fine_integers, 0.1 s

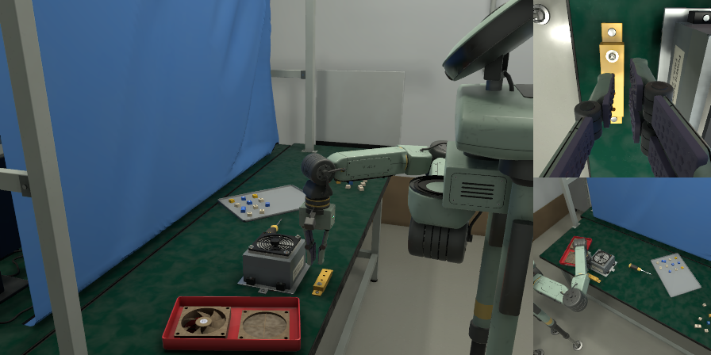R 524 -156 95, 1 0 -100, 100 -2 1, 13. Base. Camera 240 1002 712, 32 -89 -31, -94 -34 -2
52409,-15551,9514,22402,21977,65,1250,0,0,0

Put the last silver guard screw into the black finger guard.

51352,-15591,5914,22430,22005,37,1250,-6,-4,-1
